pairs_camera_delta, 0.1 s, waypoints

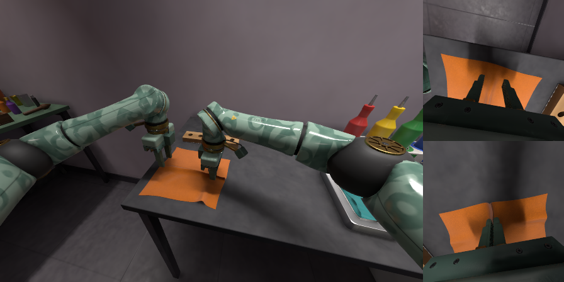R 6 117 484, -1 82 57, -26 55 -80, 3. L -166 64 506, -1 82 57, 26 -54 80, 40. Base. Camera 1233, 0 -83 -56

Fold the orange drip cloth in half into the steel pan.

R: position x=+1 y=+3 z=+2 rotation rx=-0.2 ry=+0.0 rz=-0.3 grip=+3 | L: position x=+3 y=+10 z=+7 rotation rx=+0.0 ry=-0.2 rz=-0.7 | base forward=+0 left=+0 turn_left=+0.0
